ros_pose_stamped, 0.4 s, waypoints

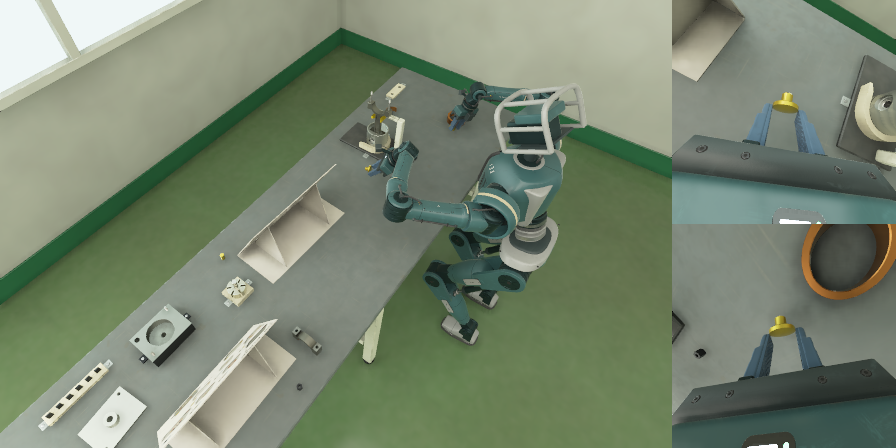R 406 -345 53, 23 14 -96, -44 -87 -23, 33. L 546 145 109, 63 11 -77, 21 -98 4, 33. Base. Camera -46 1217 1409, 35 -47 -81, -82 -58 -1
right_pose: {position: {x: 0.4055, y: -0.3449, z: 0.0531}, orientation: {x: -0.962, y: 0.239, z: -0.093, w: 0.095}}
right_gripper: {position: 0.0331}
left_pose: {position: {x: 0.5465, y: 0.1452, z: 0.1086}, orientation: {x: -0.935, y: -0.108, z: -0.337, w: 0.020}}
left_gripper: {position: 0.0331}
base: {forward: 0.0000, left: 0.0000, turn_left: 0.000}

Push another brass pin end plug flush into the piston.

right_pose: {position: {x: 0.4485, y: -0.3095, z: 0.0544}, orientation: {x: -0.979, y: 0.034, z: -0.144, w: 0.143}}
right_gripper: {position: 0.0245}
left_pose: {position: {x: 0.5769, y: 0.1186, z: 0.1123}, orientation: {x: -0.912, y: 0.102, z: -0.397, w: -0.005}}
left_gripper: {position: 0.0244}
